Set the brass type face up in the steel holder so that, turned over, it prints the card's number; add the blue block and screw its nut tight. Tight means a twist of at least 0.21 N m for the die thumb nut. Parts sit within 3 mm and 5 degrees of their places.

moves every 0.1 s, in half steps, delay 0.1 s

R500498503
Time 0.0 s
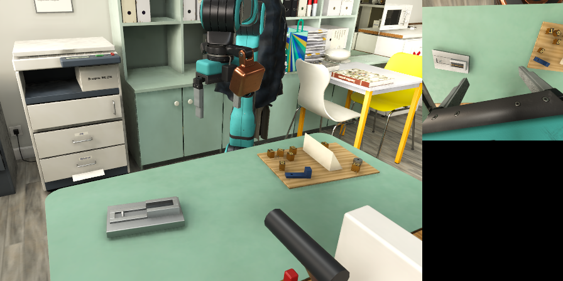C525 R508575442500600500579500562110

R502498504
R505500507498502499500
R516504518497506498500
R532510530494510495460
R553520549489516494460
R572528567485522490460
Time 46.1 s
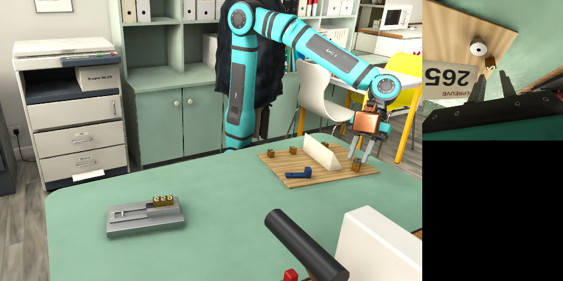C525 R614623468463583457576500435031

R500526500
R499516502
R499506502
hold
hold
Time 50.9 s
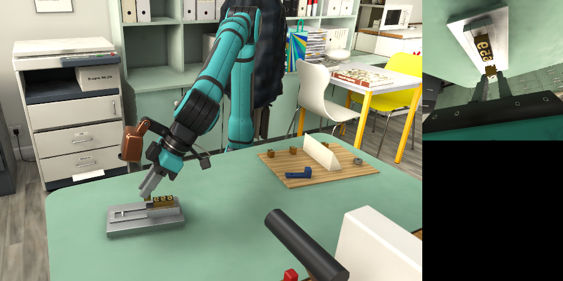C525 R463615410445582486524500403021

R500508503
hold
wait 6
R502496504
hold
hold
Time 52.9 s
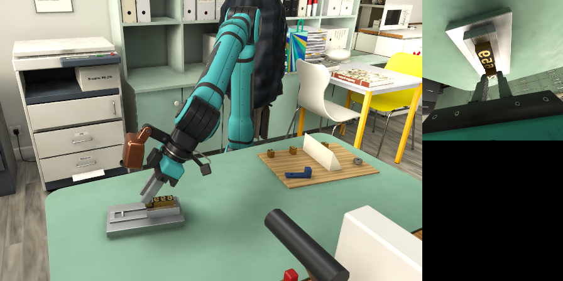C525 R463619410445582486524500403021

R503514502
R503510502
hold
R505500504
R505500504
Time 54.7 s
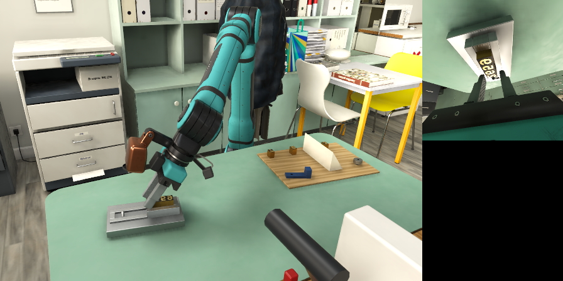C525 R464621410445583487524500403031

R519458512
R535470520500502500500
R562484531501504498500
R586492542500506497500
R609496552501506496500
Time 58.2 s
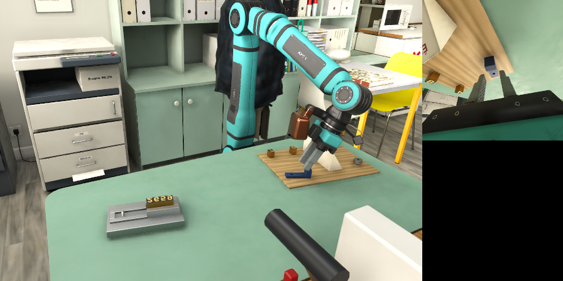C525 R572623461456590500502500400031

hold
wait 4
R502502501
R503508502
R503520502
R502526504
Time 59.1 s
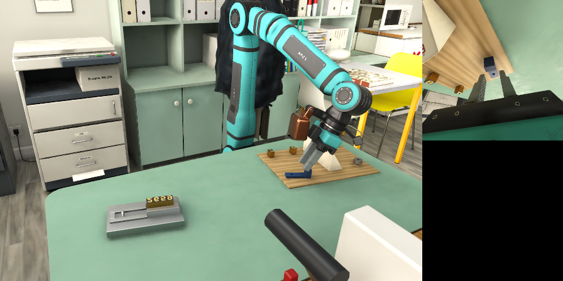C525 R572624460456590500502500400031

R500526503
R500516503
R500508500
hold
hold
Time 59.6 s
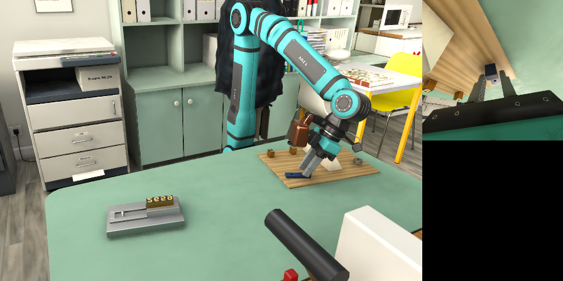C525 R573629461456590500502500400031

R499498502500500500481
hold
hold
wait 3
R497492500
R490484497
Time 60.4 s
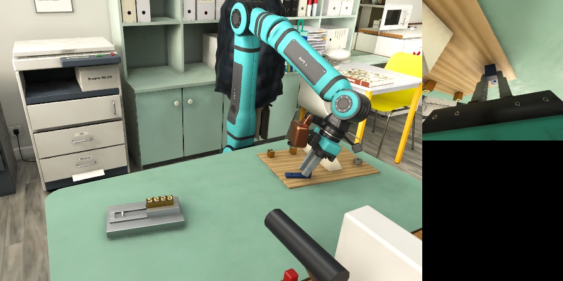C525 R573629461456590500502500400021

R470464489
R450446479499498502500
R423434468499494502500
R401432458499494502500
R384440450499494502500
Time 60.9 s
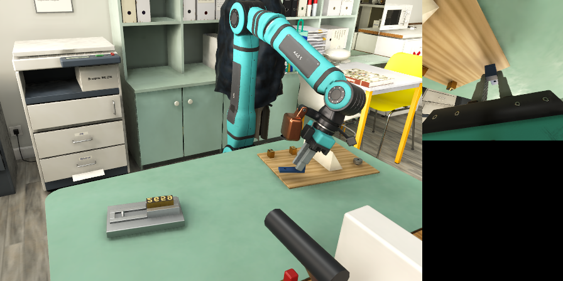C525 R564621457456590499503500400021

R375456445499492502500
R372474443499492502500
R371488444499492502500
R371496444499492502500
R371496444499492502500
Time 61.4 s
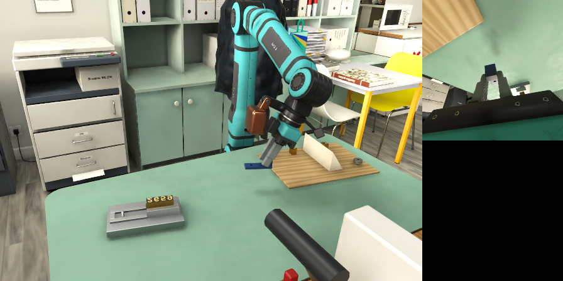C525 R536613444457590497509500400021

R371496444498492503500
R372496443498492503500
R372498443499492502500
R371498444500492503500
R371498444500492503500
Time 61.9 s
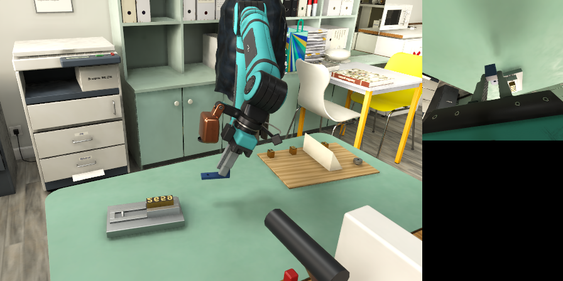C525 R507613431457590494515500401021

R371496444498492503500
R374496444499494502500
R374496444499494502500
R381498447499492502500
R390498452
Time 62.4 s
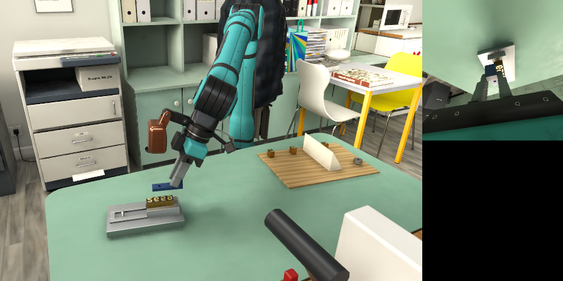C525 R477613417458590492520501402021

R414502463499494502500
R440508473
R466514486
R484522495
R494522501
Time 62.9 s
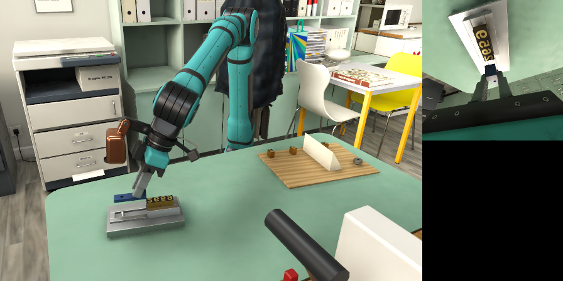C525 R458615409458590490524500403021

R499520502
R500514503
hold
R502500501
hold
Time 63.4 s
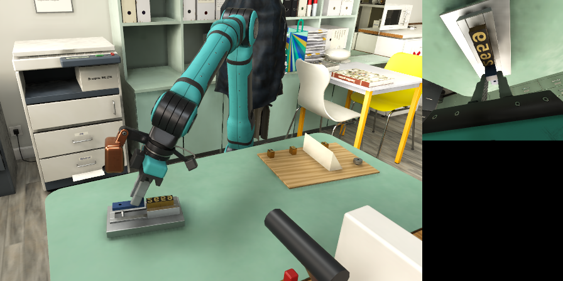C525 R458619409457590490524500403021

hold
hold
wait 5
R503494505499498502500
R505496507
R508496506
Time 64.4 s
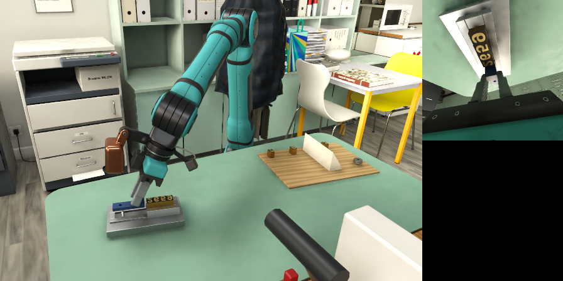C525 R458619409457590489524500403021

R506500505
R505506504
R502512504
R500516503
R500518503
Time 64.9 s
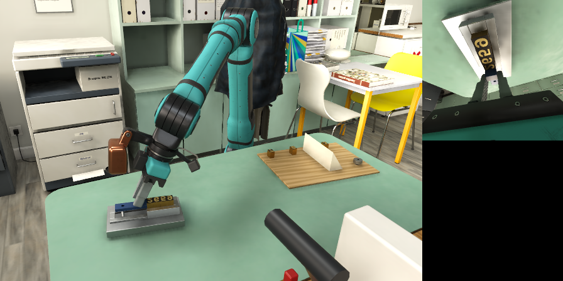C525 R459620409457590489525500403021

R500518503
R502518504501498498500
R502512504
hold
hold
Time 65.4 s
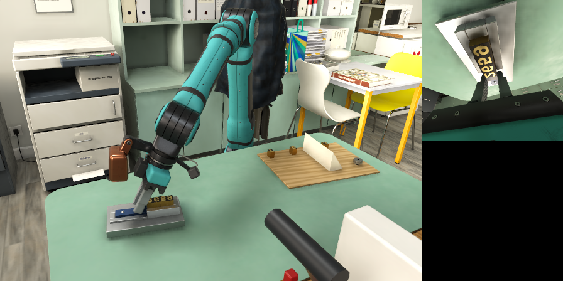C525 R459625409457589489526500403021

hold
hold
R502500504501500498510
hold
hold
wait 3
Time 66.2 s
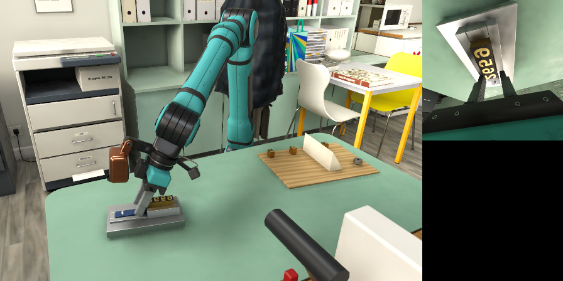C525 R459626409457590489526500403031

R500490503
R502482501
R503464502
R508446506500498500507
R521434512498490499500
R541436522500480497500
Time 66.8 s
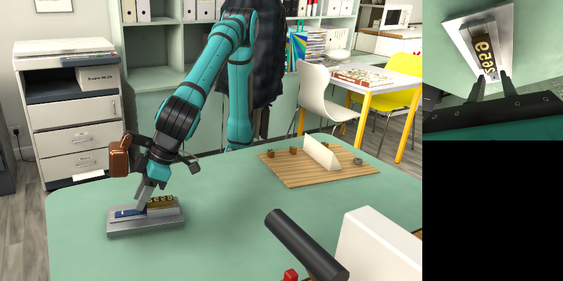C525 R459621409457590489526501403038

R568452533502466494500
R593470543503454492500
R615486552505442491500
R625494558505438491500
R630496561506434492500
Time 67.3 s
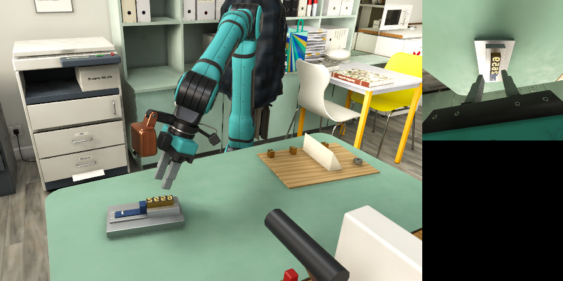C525 R476611417466592480552501415038

R631498562507434491500
R633498561509434492500
R633498561509434492500
R633498561511434493500
R633498561511434493500
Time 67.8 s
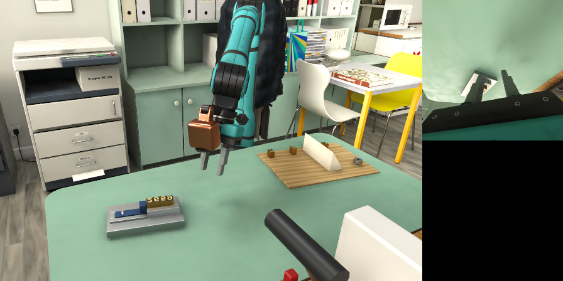C525 R506611430484595472588501453038

R633500561511434496500
R633498561511434496500
R633498561511434499500
R633498561511434499500
R633498561511434499500
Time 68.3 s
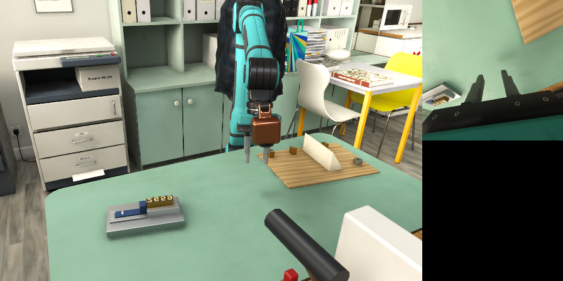C525 R537611444499597476600502504038

R633498561513434500500
R631498560512434501500
R631498560510434503500
R633498561510434503500
R633498561509434505500
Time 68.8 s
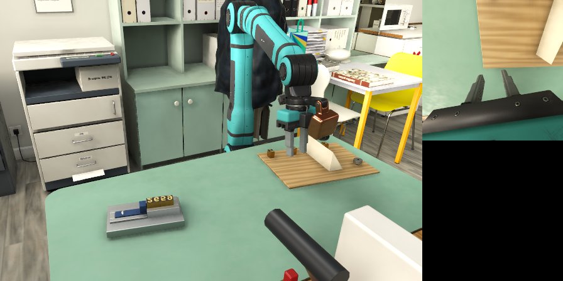C525 R567611457507599486584502554038

R633498561509434505500
R633498561508436506500
R633498561507436508500
R630500558507436508500
R622500555505440507500
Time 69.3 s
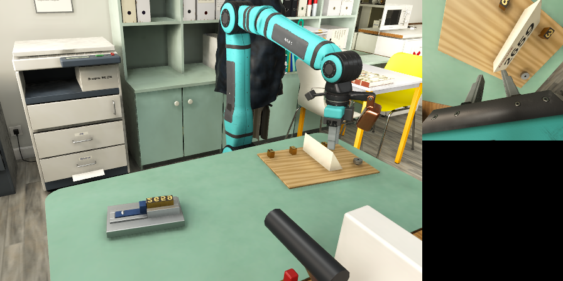C525 R598611471505600496546502589038

R607502548505446507500
R582512539503458505500
R557526527503472502500
R532540515502484501500
R512552507
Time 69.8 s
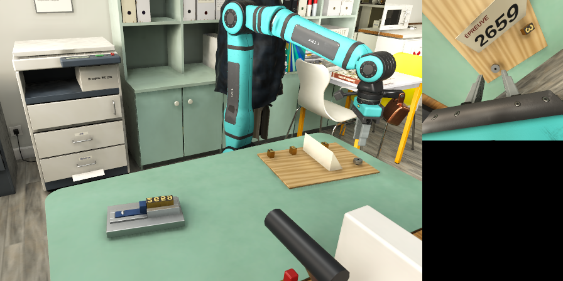C525 R620613480500600499508501600038

R503554502
R499548502
R500530500
R499518502
hold
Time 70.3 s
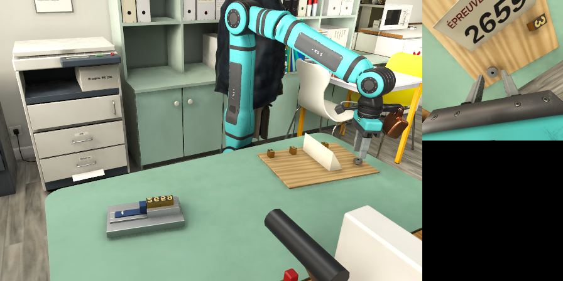C525 R622625481499600500505500600038

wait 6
R497498500
hold
hold
hold
hold
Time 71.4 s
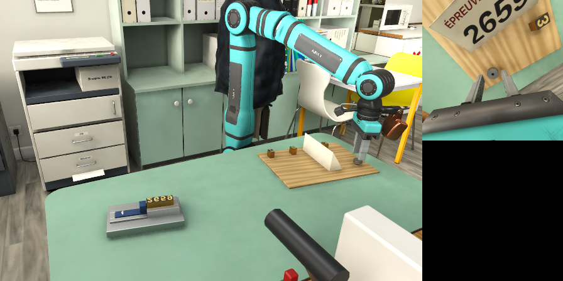C525 R622626481500600500506500600038

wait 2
R500502500
R502508501
R502520501
R502528501500500497500
R500526500
R499518502
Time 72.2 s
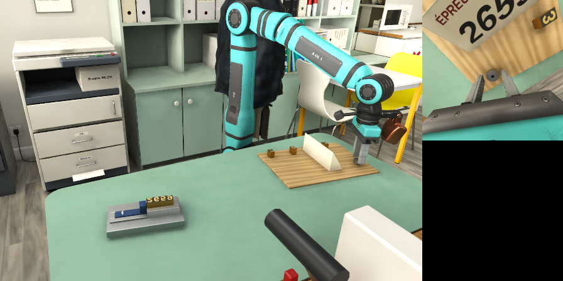C525 R622630481500600500506500600038

hold
hold
hold
R500498500500500500479
hold
hold
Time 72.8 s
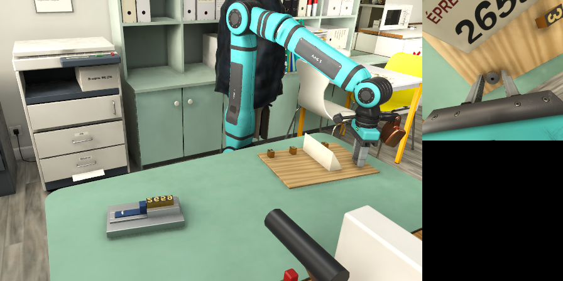C525 R622631481501600500506500600030

R499498502
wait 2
R499492502
R497482500
R488460496
R475440490500496500500
R449424480500492500500
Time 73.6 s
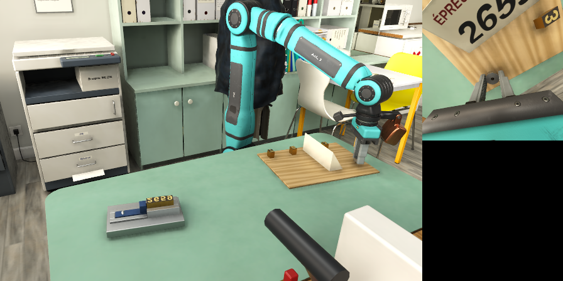C525 R622629481501600500505500600027

R425422469499488502500
R401422458499486502500
R381426450499482502500
R370436446499480502500
R365454445500480503500
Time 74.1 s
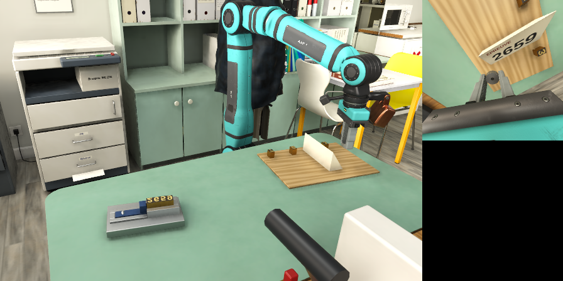C525 R604612473501600500496500600027

R366476443500480503500
R366494443500480503500
R366506443499480502500
R366510443499480502500
R366510443499480502500
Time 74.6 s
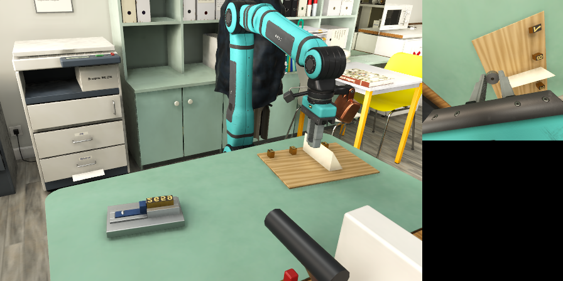C525 R574606460502600500480500598027

R366510443499480504500
R366510443499480504500
R366508443498480503500
R366510443499480502500
R365510445499480502500
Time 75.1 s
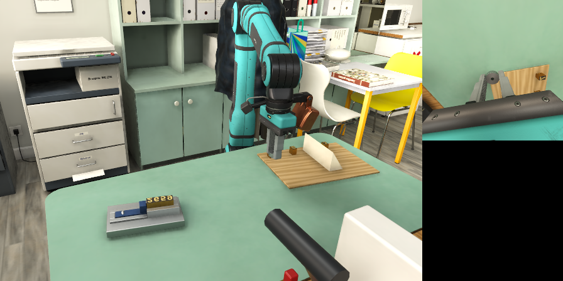C525 R543609447501600500464500593027

R366510443500480503500
R365510445500480503500
R366510443500480503500
R366510443499480502500
R366508443499480502500
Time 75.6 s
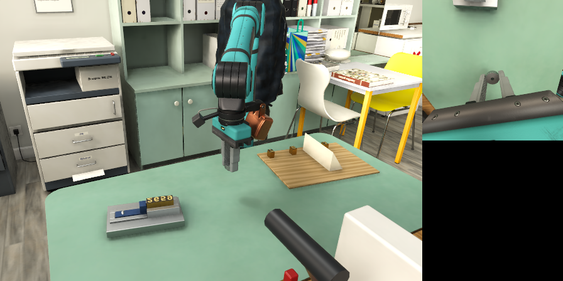C525 R513611433501600500449500586027

R366510443499480502500
R368510445500478503500
R368510445500478503500
R368510445499480502500
R368510445499480502500
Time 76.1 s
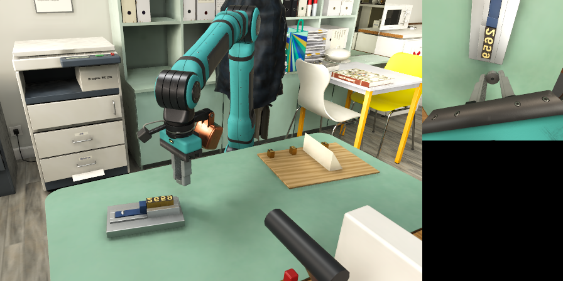C525 R482614420501600501435500576027

R375508448499482502500
R386506454500482503500
R410508462499486502500
R435514472499490502500
R463520486
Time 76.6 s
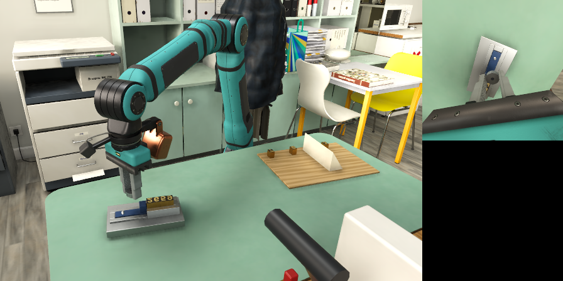C525 R455616409501600501425501566027

R484526495
R494526501
R499524502
R499516502
R500508503
